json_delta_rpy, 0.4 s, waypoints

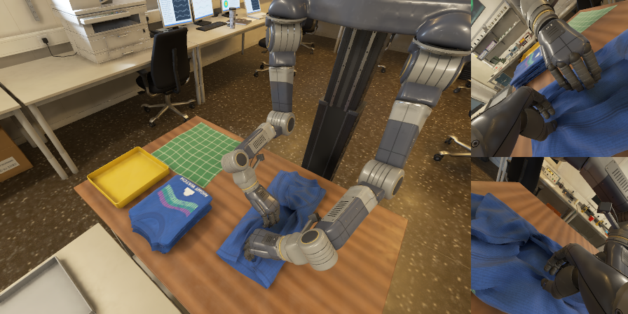R 416 3 822, 0 10 -99, -1 99 10, 14, tips 15 32 124, 21 61 125, 4 61 125, -12 61 122, -27 63 109. L 532 53 823, 1 -11 -99, -11 99 -11, 9, tips 15 -35 124, 21 -59 125, 4 -59 125, -12 -58 122, -28 -61 109. Base. Camera 834 195 1514, -57 -46 -68, -63 77 1

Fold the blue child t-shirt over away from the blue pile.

{"right": {"position": {"x": 0.6, "y": 4.7, "z": 0.4}, "rotation": {"roll": 1.6, "pitch": -0.1, "yaw": 0.0}, "grip": 0.26, "thumb": {"thumb_x": 0.0, "thumb_y": -5.9, "thumb_z": -0.1}, "index": {"index_x": 0.0, "index_y": 5.6, "index_z": 0.0}, "middle": {"middle_x": 0.0, "middle_y": 6.5, "middle_z": 0.0}, "ring": {"ring_x": 0.0, "ring_y": 6.6, "ring_z": 0.0}, "little": {"little_x": -0.1, "little_y": 7.6, "little_z": 0.0}}, "left": {"position": {"x": 0.9, "y": -5.2, "z": 0.4}, "rotation": {"roll": -1.4, "pitch": -0.4, "yaw": 0.0}, "grip": 0.26, "thumb": {"thumb_x": 0.0, "thumb_y": 7.7, "thumb_z": 0.1}, "index": {"index_x": 0.1, "index_y": -7.4, "index_z": 0.1}, "middle": {"middle_x": 0.0, "middle_y": -8.5, "middle_z": -0.2}, "ring": {"ring_x": 0.0, "ring_y": -9.9, "ring_z": 0.0}, "little": {"little_x": 0.4, "little_y": -8.4, "little_z": 0.0}}, "base": {"forward": 0.1, "left": 0.1, "turn_left": 0.0}}
